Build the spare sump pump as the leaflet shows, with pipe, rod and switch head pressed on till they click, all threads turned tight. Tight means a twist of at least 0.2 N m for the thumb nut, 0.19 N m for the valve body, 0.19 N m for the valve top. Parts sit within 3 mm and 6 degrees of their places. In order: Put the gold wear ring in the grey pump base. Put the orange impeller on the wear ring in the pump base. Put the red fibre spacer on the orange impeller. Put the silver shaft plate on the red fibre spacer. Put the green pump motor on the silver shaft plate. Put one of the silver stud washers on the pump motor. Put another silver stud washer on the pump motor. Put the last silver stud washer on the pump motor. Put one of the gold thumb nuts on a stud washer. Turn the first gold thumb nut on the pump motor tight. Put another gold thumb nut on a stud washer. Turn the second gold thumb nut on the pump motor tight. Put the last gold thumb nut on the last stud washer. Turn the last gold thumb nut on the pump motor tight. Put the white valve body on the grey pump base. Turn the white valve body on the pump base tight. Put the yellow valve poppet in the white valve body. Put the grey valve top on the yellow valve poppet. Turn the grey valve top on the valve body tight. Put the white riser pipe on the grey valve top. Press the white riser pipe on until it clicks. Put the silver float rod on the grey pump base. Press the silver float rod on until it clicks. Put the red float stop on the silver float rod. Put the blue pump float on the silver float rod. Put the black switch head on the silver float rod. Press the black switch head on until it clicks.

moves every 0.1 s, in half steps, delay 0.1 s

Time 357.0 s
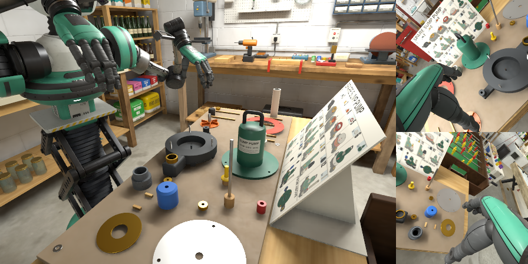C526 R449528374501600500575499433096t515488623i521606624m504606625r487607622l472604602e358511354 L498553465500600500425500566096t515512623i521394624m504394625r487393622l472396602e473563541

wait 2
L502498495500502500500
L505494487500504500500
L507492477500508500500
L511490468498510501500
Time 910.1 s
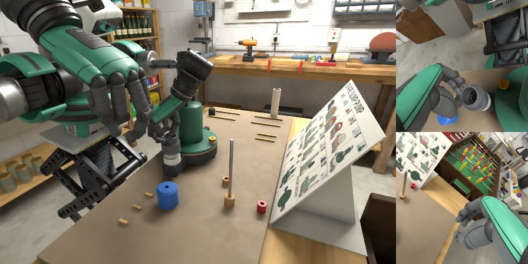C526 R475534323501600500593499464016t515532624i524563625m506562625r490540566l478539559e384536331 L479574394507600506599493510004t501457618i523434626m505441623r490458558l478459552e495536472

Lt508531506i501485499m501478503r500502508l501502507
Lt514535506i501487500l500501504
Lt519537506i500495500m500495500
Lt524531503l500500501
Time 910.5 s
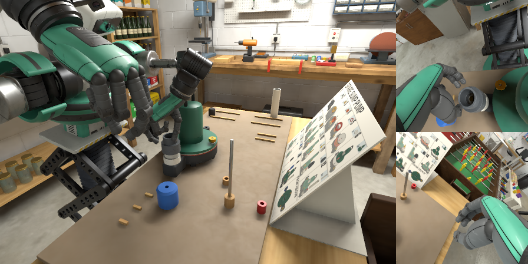C526 R476534324501600500594499465016t515532624i524563625m506562625r490540566l478539559e384536331 L480574397507599507599492509054t509488623i524419625m506419625r490460565l478461559e495536473

Lt512505501i500501500m500501500r500500501
Lt502492501
Lt497488501
hold
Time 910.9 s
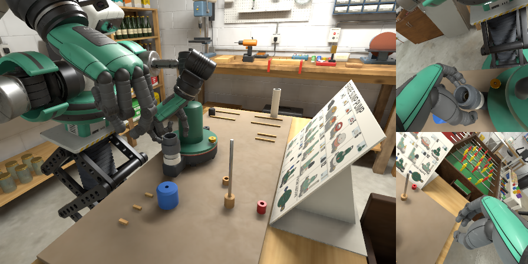C526 R476533324501600500594499465016t515532624i524563625m506562625r490540566l478539559e384536331 L481575397507599508599492510055t517490625i524420625m506420625r490460566l478461559e496536473

Lt498496500
hold
hold
hold
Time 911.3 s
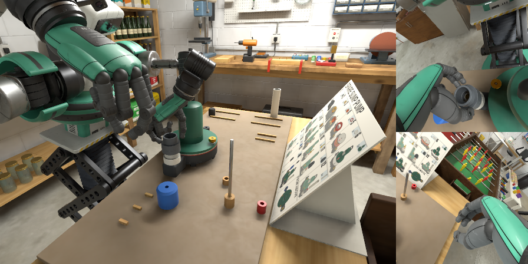C526 R476533324501600500593499465016t515532624i524563625m506562625r490540566l478539559e384536331 L481575397507599508599492510051t515487625i524420625m506420625r490460566l478461559e495536473

L498484500e498486500
L500470500t500501500i500499500m500498500
L502458502500496500500
L509454505500490500500
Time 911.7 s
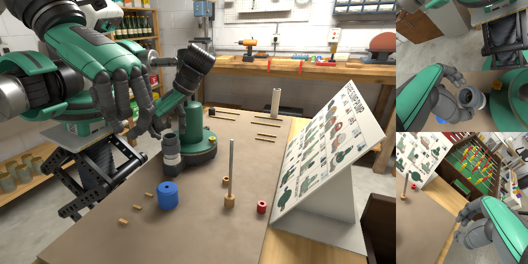C526 R476533324501600500593499465016t515532624i524563625m506562625r490540566l478539559e384535331 L481570397507599508599492510052t515487625i524420625m506420625r490460566l478461559e495534473

L532452513498478500500
L559456525498466502500
L577464539498458502500e522482563
L587476549498456500500
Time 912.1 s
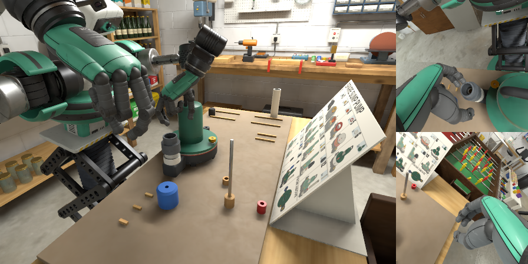C526 R476534324501600500593499465016t515532624i524563625m506562625r490540566l478539559e384535331 L492560402504600508594493533053t515487625i524419625m506419625r490460566l478461559e498530481

L589484555498454500500
L586490558498454502500
L584494562498454500500
L583496564498452500500e508500580
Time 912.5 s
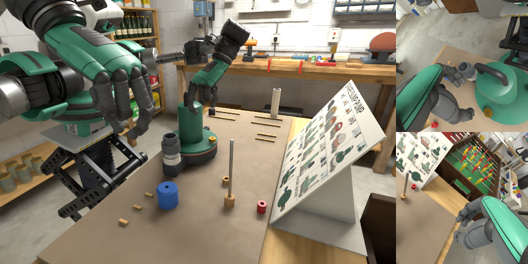C526 R476533324501600500593499465016t515532624i524563625m506562625r490540566l478539559e384535331 L510558415501600507577495564053t515487625i524419625m506419625r490460566l478461559e502530498

L581498566498452500500e502498579
L579500569498454500500e499504573
L578502571498454498500e495504572
L576506571498452498500e493504570
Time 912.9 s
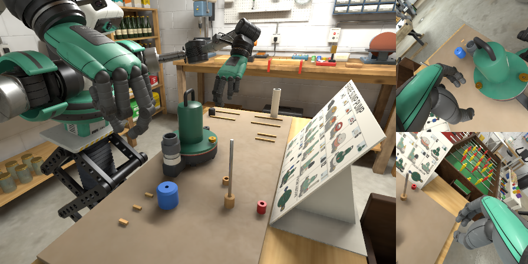C526 R476534324501600500593499465016t515532624i524563625m506562625r490540566l478539559e384535331 L528558430498600506549496587053t515487625i524419625m506419625r490460566l478461559e501531515

L576502573498452498500e490502564
L574504573498454500500e487506559
L572504574498454498500e484504555
L571506576500454498500e485504549
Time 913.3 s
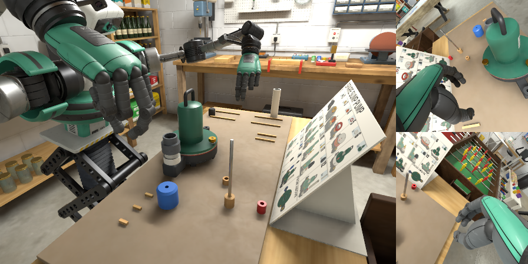C526 R476533324501600500594499465016t515532624i524563625m506562625r490540566l478539559e384535331 L544559447497600503515498599053t515487625i524419625m506419625r490460566l478461559e498532528

L571504576500456498500e484502543
L571506576500456498500e484504539
L571504576498456498500e485502535
L569506578500458498500e486502528
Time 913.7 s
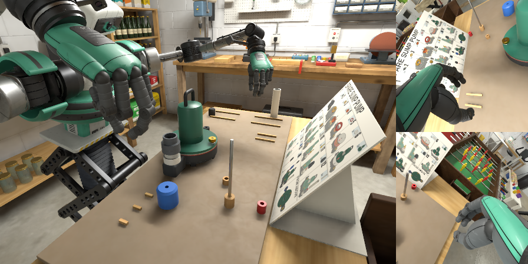C526 R476533324501600500593499465016t515532624i524563625m506562625r490540566l478539559e384535331 L559560464497600501481499598053t515487625i524419625m506419625r490460566l478461559e495532536

L569506578500460498500e491502520
L569504578500460498500e489500518
L567506579500460498500
L567506579499462496500
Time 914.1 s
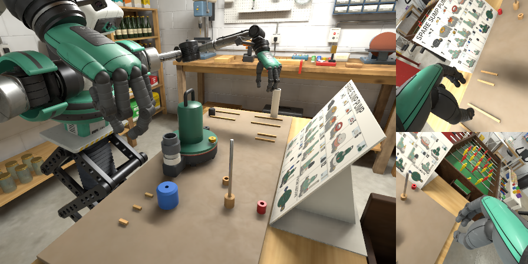C526 R476534324501600500593499465016t515532624i524563625m506562625r490540566l478539559e384535331 L573562481497600499452499588053t515487625i524419625m506419625r490460566l478461559e493533540

L569504576499466496500
L569506576502466498500
L563510569502468498500
L556512560502472498500
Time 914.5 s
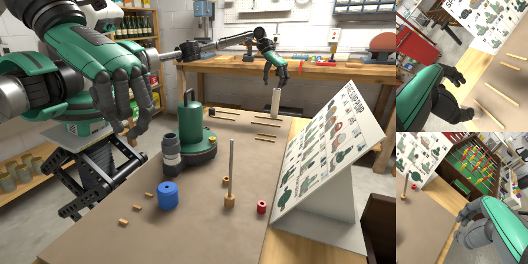C526 R476533324501600500593499465016t515532624i524563625m506562625r490540566l478539559e384535331 L588563498499600499431500573053t515487625i524419625m506419625r490460566l478461559e495533537

L539516541502480498500
L521516521500488498500
L507510507500494498500
hold
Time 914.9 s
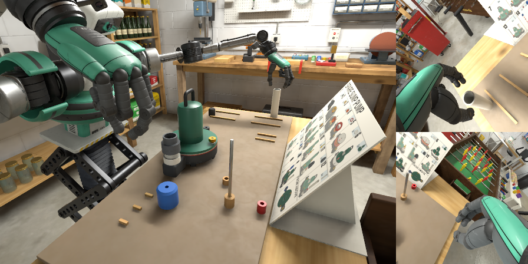C526 R476533324501600500593499465016t515532624i524563625m506562625r490540566l478539559e384535331 L593567504499600498424501565053t515487625i524419625m506419625r490460566l478461559e496533535

hold
hold
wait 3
L500498498
hold
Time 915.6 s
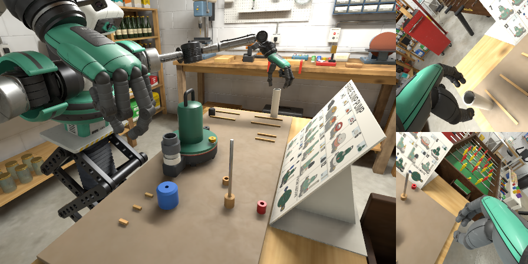C526 R476533324501600500593499465016t515532624i524563625m506562625r490540566l478539559e384535331 L593567504500600499424501565053t515487625i524419625m506419625r490460566l478461559e496533535

hold
hold
L501508504502500500500
L501516506
L501526504e501502504
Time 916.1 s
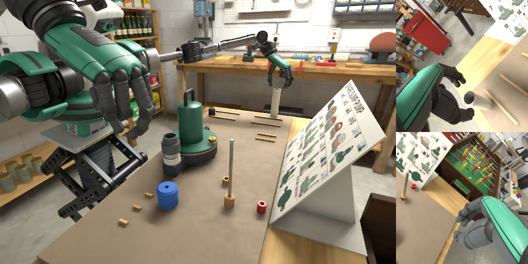C526 R476533324501600500593499465016t515532624i524563625m506562625r490540566l478539559e384535331 L593568504500600499424500565053t515487625i524419625m506419625r490460566l478461559e496534535

L500530502
L500526502
L500522502
L500510500
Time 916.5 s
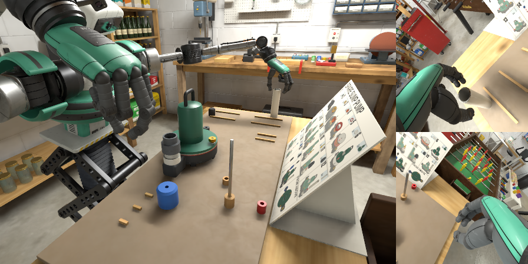C526 R476533324501600500593499465016t515532624i524563625m506562625r490540566l478539559e384535331 L594574505500600500424500565053t515487625i524419625m506419625r490460566l478461559e495535536

hold
L498500500
Lt500497500i500503500m500503500
Lt500495500i500505500m500505500
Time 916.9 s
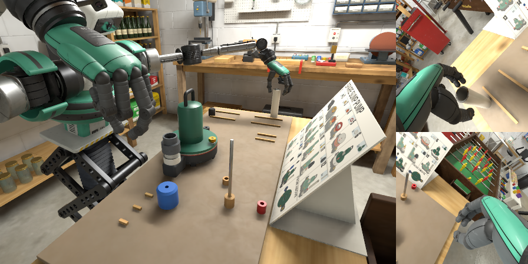C526 R476533324501600500593499465016t515532624i524563625m506562625r490540566l478539559e384535331 L594575505500600500424500565053t515487625i524419625m506419625r490460566l478461559e495536536

Li500505500m500505500
Lt500495500i500505500m500505500
Lt500496500i500505500m500505500
Lt500496500i500505500m500505500
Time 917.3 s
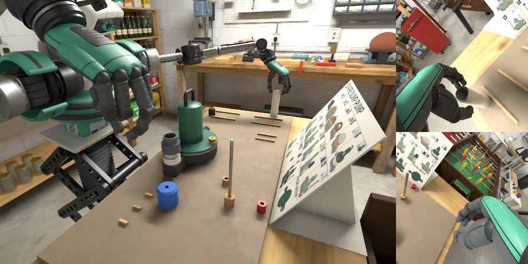C526 R476533324501600500593499465016t515532624i524563625m506562625r490540566l478539559e384535331 L594575505500600500424500565042t515482625i524425625m506425625r490460566l478461559e495536536

Lt500496500i500505500m500505500
Lt500496500i500505500m500505500
Lt500495500i500505500m500505500
Lt500495500i500505500m500505500
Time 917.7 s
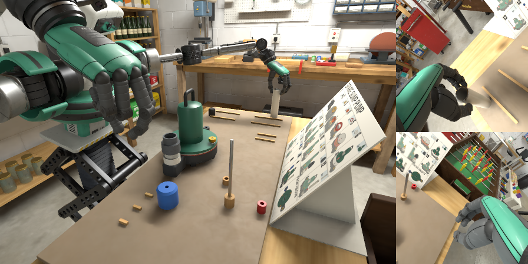C526 R476533324501600500593499465016t515532624i524563625m506562625r490540566l478539559e384535331 L594575505500600500424500565031t515477625i524431625m506431625r490460566l478461559e495536536

Lt499500500i499500500m500505500
Li500499500m500505500
Lt500493498i499503499m500502499
Lt501484497i499507499m500504498r500500497l501499498
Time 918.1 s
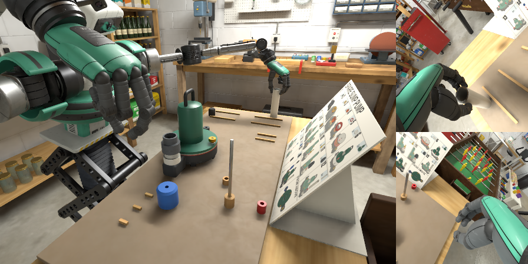C526 R476533324501600500593499465016t515532624i524563625m506562625r490540566l478539559e384535331 L593574505500600500424500565029t515478625i524432626m506436626r490460566l478461559e495536536

Li499508499
Lt502484496i499508498m500506497r500500497l501500497
Lt502484496i499509497m499507497r500500497l500500498
Lr500500497l500500498
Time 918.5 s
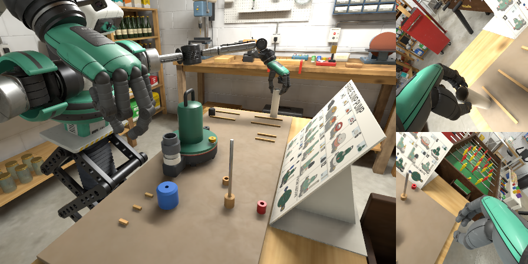C526 R476533324501600500593499465016t515532624i524563625m506562625r490540566l478539559e384535331 L593574505500600500424500565026t515475624i524433626m507435625r490460563l479461557e495536536

Lr500500497l500500498
L500496500i499509498r500500497l501499498
L500484500
L497468496t502483496r500499497l500499498
